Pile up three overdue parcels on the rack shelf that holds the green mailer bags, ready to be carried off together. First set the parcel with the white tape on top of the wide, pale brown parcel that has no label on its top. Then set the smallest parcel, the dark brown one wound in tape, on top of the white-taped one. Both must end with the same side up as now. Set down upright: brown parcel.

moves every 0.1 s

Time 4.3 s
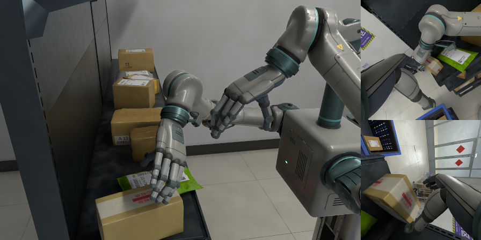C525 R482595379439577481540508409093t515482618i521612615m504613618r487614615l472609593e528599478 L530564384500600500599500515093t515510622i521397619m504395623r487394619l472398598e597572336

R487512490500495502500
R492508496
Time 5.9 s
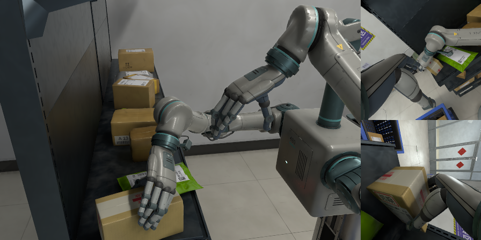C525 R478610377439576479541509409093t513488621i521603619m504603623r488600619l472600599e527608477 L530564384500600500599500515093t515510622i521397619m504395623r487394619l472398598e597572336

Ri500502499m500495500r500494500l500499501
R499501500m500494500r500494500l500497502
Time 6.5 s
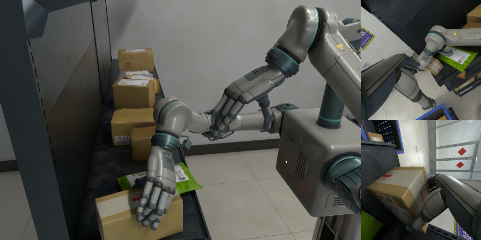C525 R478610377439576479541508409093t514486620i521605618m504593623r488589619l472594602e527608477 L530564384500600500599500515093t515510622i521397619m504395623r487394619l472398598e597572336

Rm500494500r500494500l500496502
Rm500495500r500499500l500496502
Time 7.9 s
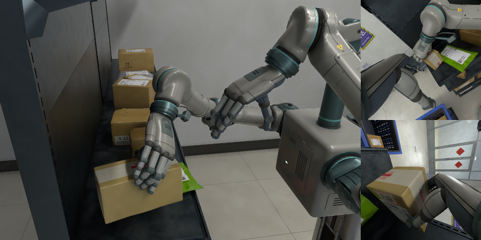C525 R477591386439576480541508409085t516492622i521597621m505587623r487587619l472589604e528597479 L530564384500600500599500515093t515510622i521397619m504395623r487394619l472398598e597572336

R495467542500503500500t497530502
R496475545501503500500
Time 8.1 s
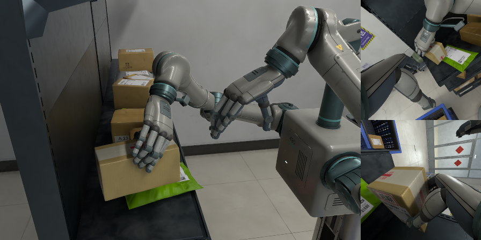C525 R476584396438576481539508408085t515492622i521597621m504587623r487587619l472589604e527594485 L529564384500600500599500515093t515510622i521397619m504395623r487394619l472398598e597572336

R495481548501504500500
R494487550500505500500
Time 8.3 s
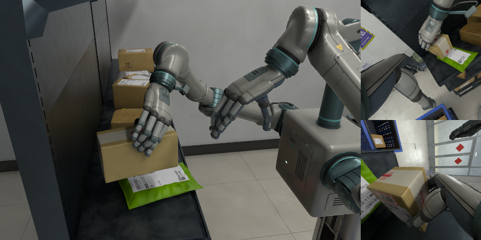C525 R474581406437576483536509407085t515492622i521597621m504587623r487587619l472589604e527593492 L530564384500600501599500515093t515510622i521397619m504395623r487394619l472398598e597572336

R494491551500505500500e498506535
R493495552500505500500
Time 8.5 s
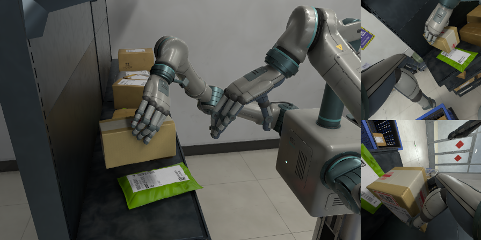C525 R473580415437576485533508406085t514492622i521597621m504587623r487587619l472589604e526594499 L529564384500600500599500515093t515510622i521397619m504395623r487394619l472398598e597572336

R493498552500506500500
R493499551501506500500e506501538
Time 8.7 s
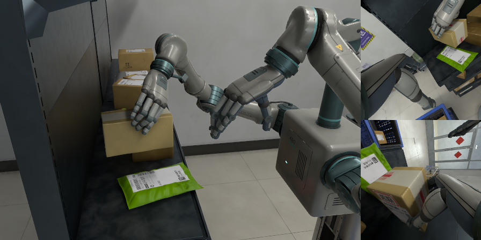C525 R471579429436576488528508404085t515492622i521597621m504587623r487587619l472589604e526596508 L529564384500600500599500515093t515510622i521397619m504395623r487394619l472398598e597572336

R493499551501505500500e509499538
R494499551500505500500
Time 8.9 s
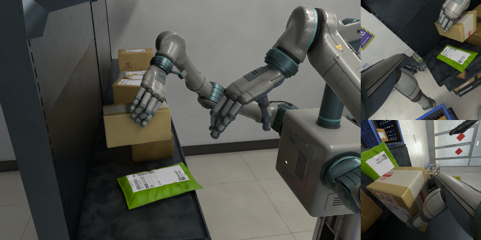C525 R469579440436576490524509403085t514492622i521597621m504587623r487587619l472589604e528596516 L529564384500600501599500515093t515510622i521397619m504395623r487394619l472398598e597572336

R494499552500506499500t498529502i499489502
R493499551501506499500
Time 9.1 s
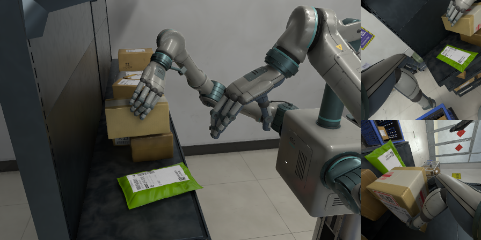C525 R468580452436576493520508402085t514492622i521597621m504587623r487587619l472589604e530597523 L529564384500600500599500515093t515510622i521397619m504395623r487394619l472398598e597572336

R493499550501505500500e515498530
R493499551500505500500e516498530
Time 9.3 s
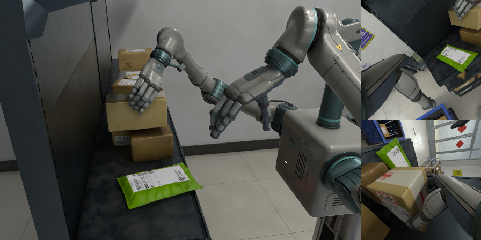C525 R466580460435576495517509402085t514492622i521597621m504587623r487587619l472589604e533597530 L529564384500600500599500515093t515510622i521397619m504395623r487394619l472398598e597572336

R494498551500505500500
R493500548500505500500
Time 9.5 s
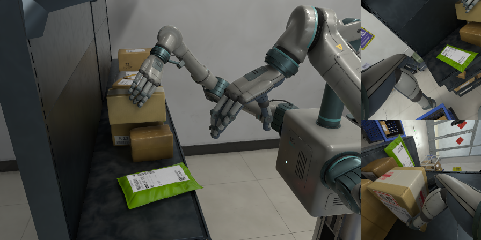C525 R464580474435576498513508401085t514492622i521597621m504587623r487587619l472589604e536597536 L530564384500600500599500515093t515510622i521397619m504395623r487394619l472398598e597572336

R493501544501505500500
R494502535501504500500
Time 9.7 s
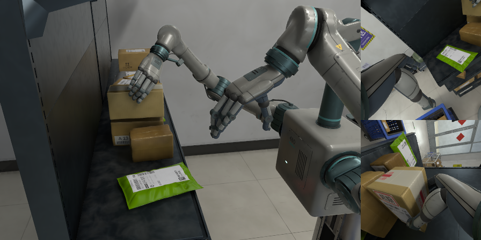C525 R463580483435576500509509401085t514492622i521597621m504587623r487587619l472589604e539598540 L529564384500600500599500515093t515510622i521397619m504395623r487394619l472398598e597572336

R495502528500504500500
R496503518t497528501i500489502
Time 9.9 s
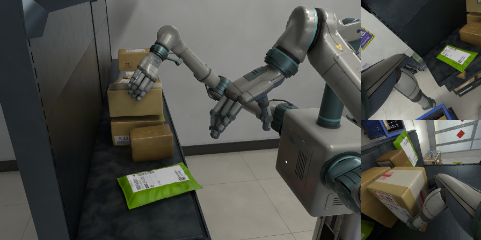C525 R461581488435576502507508401085t514492622i521597621m504587623r487587619l472589604e541599542 L529564384500600500599500515093t515510622i521397619m504395623r487394619l472398598e597572336

R497503510
hold
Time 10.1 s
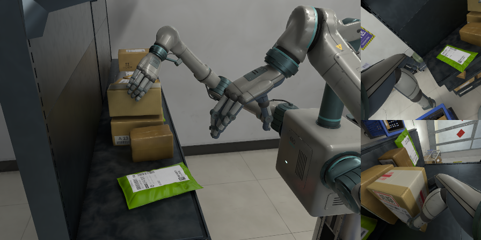C525 R461582490435576502507508401085t514492622i521597621m504588623r487588619l472589604e541599543 L529564384500600500599500515093t515510622i521397619m504395623r487394619l472398598e597572336

R500499500
hold
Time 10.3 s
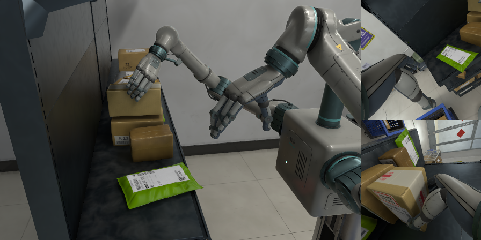C525 R460582490435576502507508401085t514493622i521597621m504588623r487588619l472589604e541599543 L529564384500600500599500515093t515510622i521397619m504395623r487394619l472398598e597572336

hold
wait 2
R501500500
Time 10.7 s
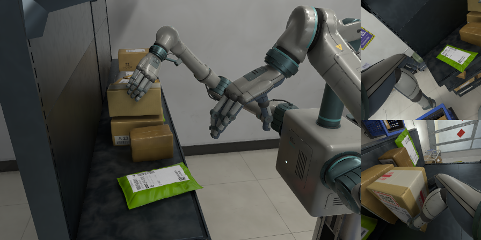C525 R461582490435576502507508401085t514493622i521597621m504588623r487588619l472589604e541599543 L529564384500600500599500515093t515510622i521397619m504395623r487394619l472398598e597572336

R503502501
R504503501
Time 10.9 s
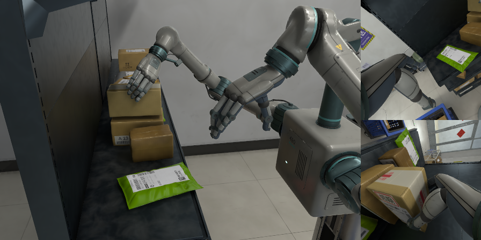C525 R461583490435576502507508401085t514493622i521597621m504588623r487588619l472589604e541600544 L529564384500600500599500515093t515510622i521397619m504395623r487394619l472398598e597572336

R504504501501499500500
R503504501
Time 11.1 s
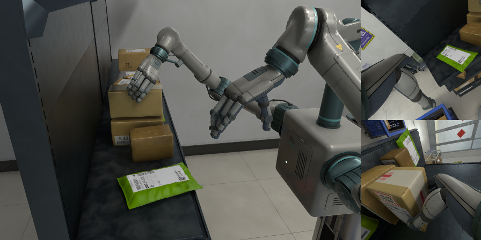C525 R461584490435576502507509401085t514493622i521597621m504588623r487588619l472589604e542600544 L529564384500600500599500515093t515510622i521397619m504395623r487394619l472398598e597572336

R501504500
R501503500
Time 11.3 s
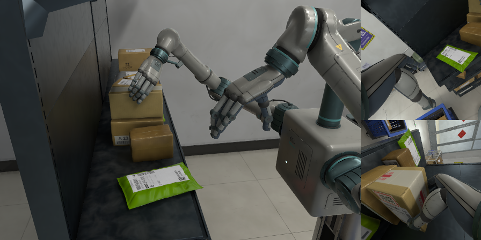C525 R462585491435576502508509401085t514493622i521597621m504588623r487588619l472589604e542601545 L529564384500600500599500515093t515510622i521397619m504395623r487394619l472398598e597572336

R501503500t498527502m500486499r501498501
R501503500
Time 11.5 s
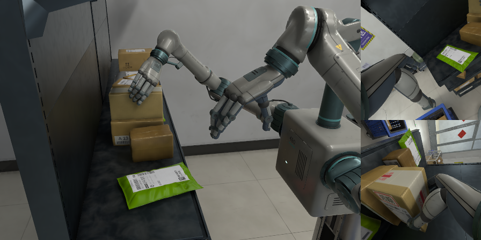C525 R462586491435576502508509401085t514492622i521597621m504588623r488588619l472589604e542601545 L529564384500600500599500515093t515510622i521397619m504395623r487394619l472398598e597572336

R501504500r501497501e504499504
R500499500e501500500
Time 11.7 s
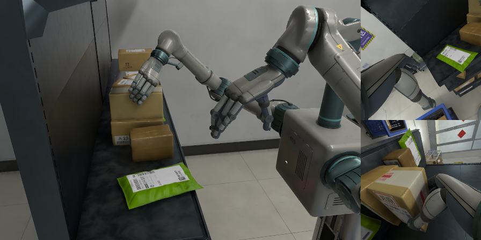C525 R462586491435576502508509401085t512492622i521597621m504587623r488587620l472589604e543601546 L530564384500600500599500515093t515510622i521397619m504395623r487394619l472398598e597572336

R500498499
R499499499t499527502i500490502r500499500
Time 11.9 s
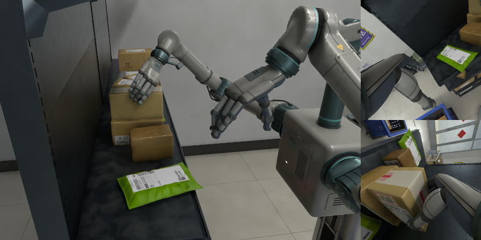C525 R462586491435576502508509401085t513492622i521597621m504587623r488587620l472589604e543601545 L530564384500600500599500515093t515510622i521397619m504395623r487394619l472398598e597572336

hold
hold
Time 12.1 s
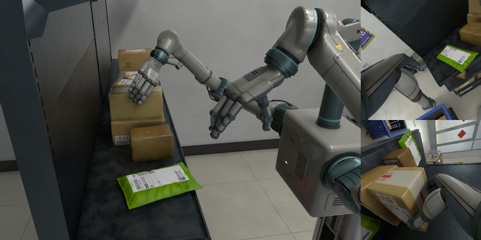C525 R462586491435576502508509401085t513492622i521597621m504587623r488588620l472589604e543601545 L529564384500600500599500515093t515510622i521397619m504395623r487394619l472398598e597572336

hold
R500500500500500500500t500519502i499493501m500491499
R500501499t500505501i500498501m500497500r500499500
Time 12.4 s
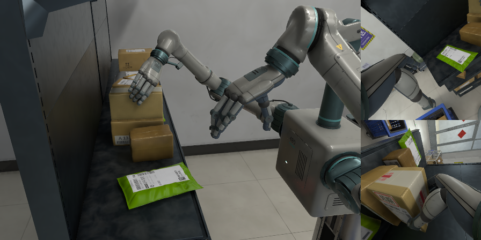C525 R462586491435576502508509401085t513492622i521597621m504587623r488588620l472589604e543601545 L530564384500600500599500515093t515510622i521397619m504395623r487394619l472398598e597572336

R500500499t500499500i500502500m500501500r500501500l500501500
Rt500496499i500503499m500503500r500504500l500503499
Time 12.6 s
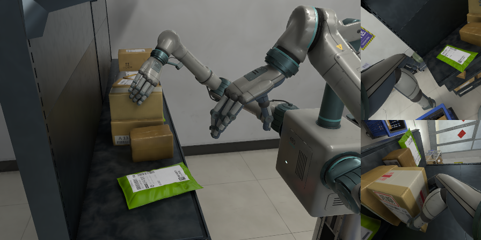C525 R462586491435576502508509401087t513491622i521598621m504589623r488588620l472589604e543601545 L530564384500600500599500515093t515510622i521397619m504395623r487394619l472398598e597572336

R500500500t500495498i500503499m500506500r500507500l500506498
Rt500488494i500512494m500526494r500520496l500514492
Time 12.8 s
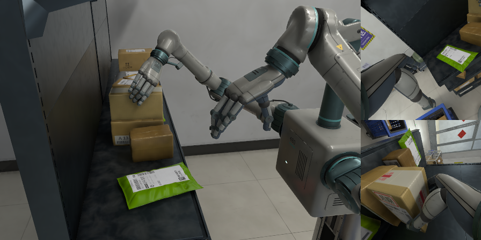C525 R462586490435576502508509401093t513488621i521602620m504591623r488592620l472592603e542601545 L530564384500600500599500515093t515510622i521397619m504395623r487394619l472398598e597572336

Rt501485492i500514493m500521496r500518496l500513493
Rt499491495i500514492m500515496r500514496l500510494
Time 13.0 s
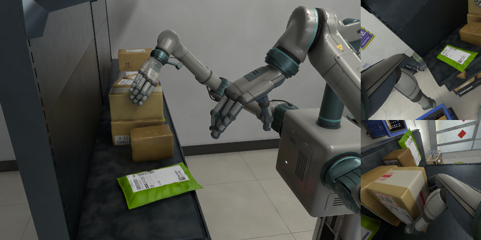C525 R462586490435576502508509401093t513482618i521608617m504605621r488602618l472599600e542601545 L530564384500600500599500515093t515510622i521397619m504395623r487394619l472398598e597572336

R500499500t501502500i500502497m500504498r500508497
R502493500t505506503i500497501m500501499l500504497
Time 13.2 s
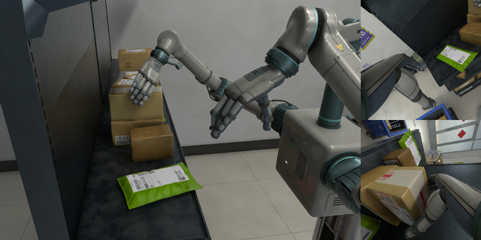C525 R462586491435576502508509401093t511476615i521616612m504612619r488610616l472605596e542601545 L530564384500600500599500515093t515510622i521397619m504395623r487394619l472398598e597572336

R504486500t505505502l500504497
R506479500t501503501r500501500
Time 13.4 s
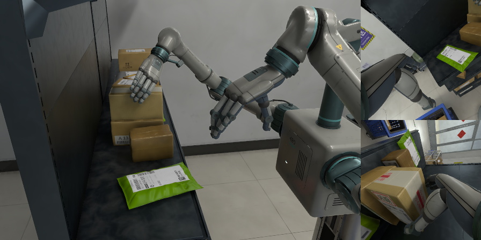C525 R463583491435576502508509401093t516481617i521613614m504613618r488613615l472608594e542600545 L530564384500600500599500515093t515510622i521397619m504395623r487394619l472398598e597572336

R510473497t499501500
R516470489500498500500i500499500
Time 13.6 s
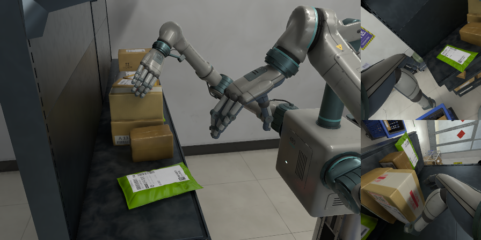C525 R464577490435576502508509401093t516482618i521612614m504613618r488613615l472609593e542596543 L530564384500600500599500515093t515510622i521397619m504395623r487394619l472398598e597572336

R523471478500496501500t499504502i500494503m500495503r500495503l500496503
R526480469499494501500t499505503
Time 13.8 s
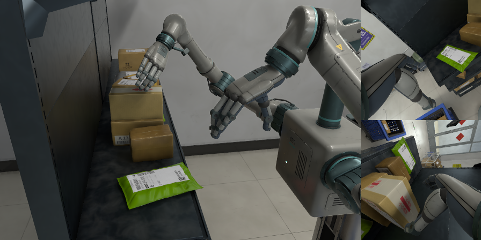C525 R469571486435576500511509401093t515483618i521610615m504612619r488613615l472608594e542593542 L530564384500600500599500515093t515510622i521397619m504395623r487394619l472398598e597572336

R527490464499493501500r500495503l500495503
R525502462500493501500i500498501m500498501
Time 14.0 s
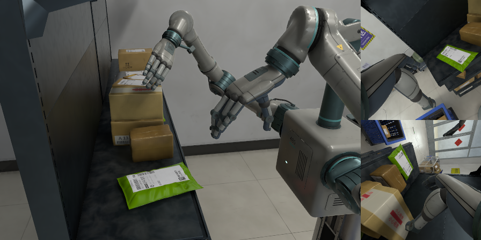C525 R475568478434575496516508402093t514486620i521606617m504608621r488609618l472605596e541592540 L530564384500600500599500515093t515510622i521397619m504395623r487394619l472398598e597572336

R521511463500494501500e498505500
R515524467499494501500t501503500i500498501m500498501
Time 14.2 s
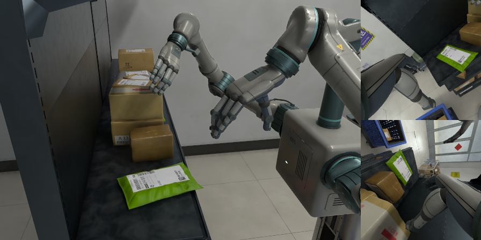C525 R479569472434575494519509402093t514487621i521606617m504608621r488608618l472604597e540593540 L530564384500600500599500515093t515510622i521397619m504395623r487394619l472398598e597572336

R508535475499495501500t501500500i500500501m500499500
R499542485t500506501i500498500m500498500
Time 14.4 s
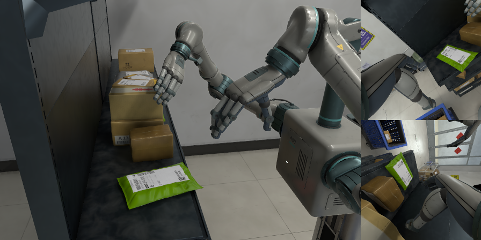C525 R482577464433574491523509403093t515489621i521605618m504607622r488608618l472603597e540597541 L530564384500600500599500515093t515510622i521397619m504395623r487394619l472398598e597572336

R493544493t500499500i500501500m500501500
R491539497
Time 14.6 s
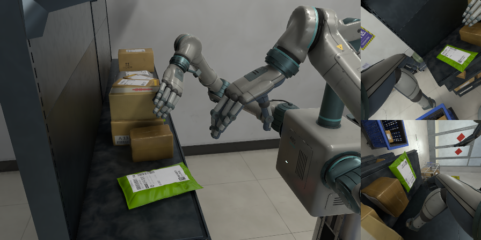C525 R481585462433574490524509403093t515491621i521604618m504606622r488608618l472603597e540602543 L530564384500600500599500515093t515510622i521397619m504395623r487394619l472398598e597572336

R493532499
R495524499
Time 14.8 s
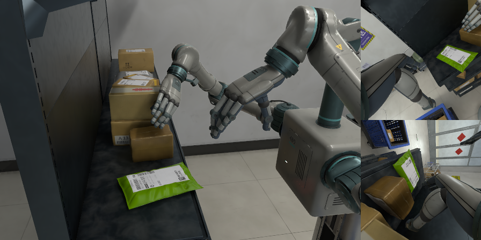C525 R479594462433574490524509403093t515489621i521606618m504608622r488608618l472603597e541606545 L529564384500600500599500515093t515510622i521397619m504395623r487394619l472398598e597572336

R496517499
R498508500
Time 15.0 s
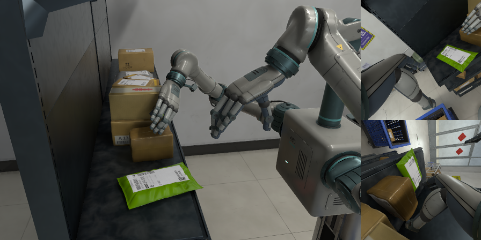C525 R478598461433574490524509403093t515488621i521606618m504608622r488608618l472603597e542608545 L530564384500600500599500515093t515510622i521397619m504395623r487394619l472398598e597572336

hold
R500500500
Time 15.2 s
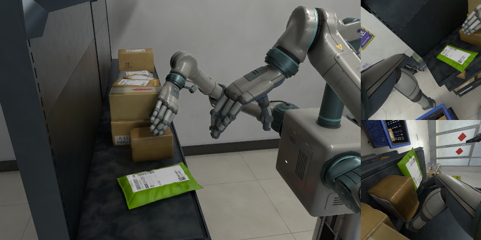C525 R478599462433574490524509403093t515488621i521606618m504608622r488608618l472603597e542608546 L530564384500600500599500515093t515510622i521397619m504395623r487394619l472398598e597572336

hold
hold
R499505500
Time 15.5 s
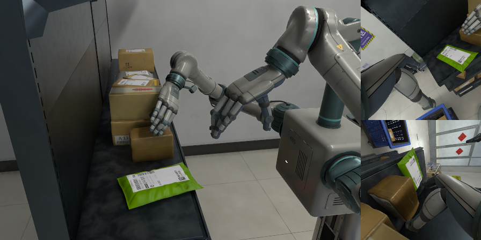C525 R478599461433574490524509403093t515488621i521606618m504608622r488608618l472603597e542608546 L530564384500600500599500515093t515510622i521397619m504395623r487394619l472398598e597572336

R498512500
R497518500
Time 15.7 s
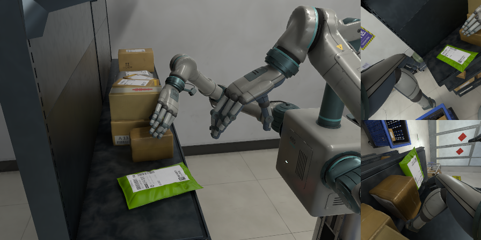C525 R477602461433574490524509403093t515488621i521606618m504608622r488608618l472603597e542609546 L530564384500600500599500515093t515510622i521397619m504395623r487394619l472398598e597572336

R497521500t500504501i500493502m500494501r500494501l500497502
R497519500
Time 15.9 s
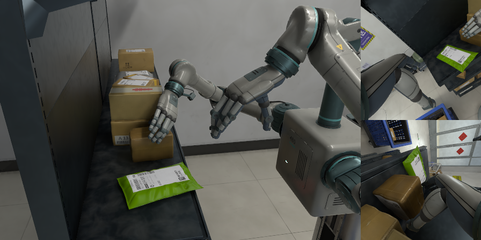C525 R477607461434574490524509403093t515490621i521602619m504605622r488604619l472602598e543611547 L530564384500600500599500515093t515510622i521397619m504395623r487394619l472398598e597572336

R499515500i500495502r500497501
R499510500i500500501m500494500r500495500l500499501
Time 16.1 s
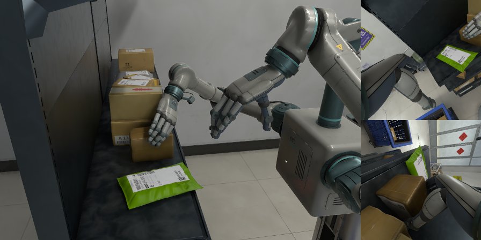C525 R476609461434574490524509403093t515492622i521600620m504602623r488603620l472601599e544612548 L530564384500600500599500515093t515510622i521397619m504395623r487394619l472398598e597572336

R499507500t500505500
Rt500506500i500499500m500495500
